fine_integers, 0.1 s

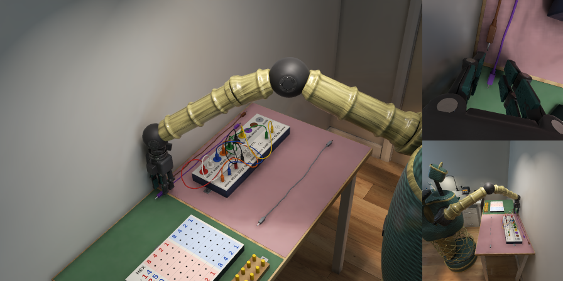R 956 -19 35, 5 -1 -100, -97 25 -5, 36. Base. Camera 189 974 1270, 37 -67 -65, -90 -42 -9
95552,-1890,3507,-18945,24570,-574,3592,0,0,0

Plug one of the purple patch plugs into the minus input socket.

95432,-1255,3228,-18940,24573,-578,1993,2,0,4
